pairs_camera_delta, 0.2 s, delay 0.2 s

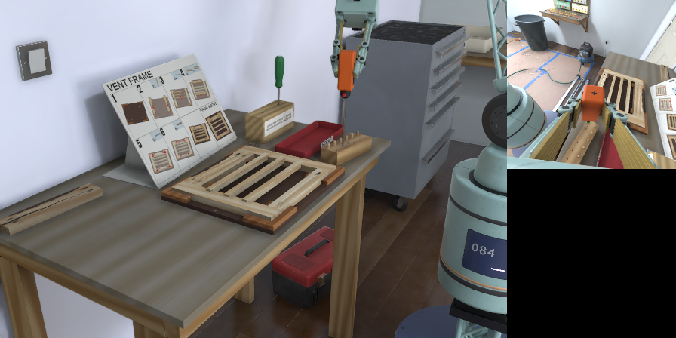R 262 -283 1492, -21 92 -34, -95 -12 29, 41. Camera 627, -1 -91 -40

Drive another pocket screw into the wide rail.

position x=+0 y=-29 z=-13 rotation rx=+0.2 ry=+0.1 rz=-0.2 grip=-9
